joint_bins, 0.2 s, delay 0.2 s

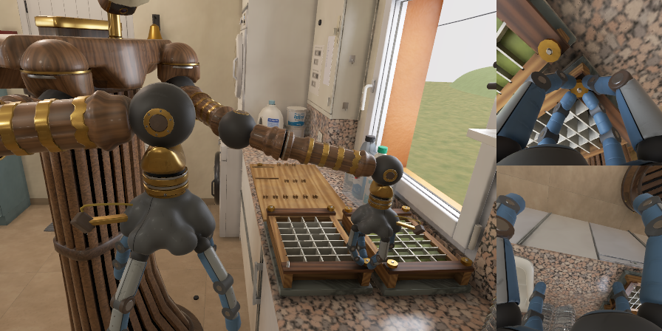R joints 74 96 -81 106 98 -96 -57, 616 -469 323, 0 0 -100, 0 100 0, 195, tips 0 -110 179, 109 0 179, 0 109 179, -109 0 179. L joints -37 86 99 56 -91 -80 107, 866 102 112, 0 0 -100, 59 -81 0, 21, tips 0 20 179, 20 0 178, 0 -21 178, -21 1 178. Torso joints 429. Base. Camera 895 -788 697, -41 84 -35, 89 45 4

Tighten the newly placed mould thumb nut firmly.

128 128 128 128 128 128 128 255 128 128 128 128 128 128 128 128 128 128 128 128 129 129 130 127 125 129 55 8 128 128 128 128 128 128 128 128 128 128 128 128 129 128 128 128
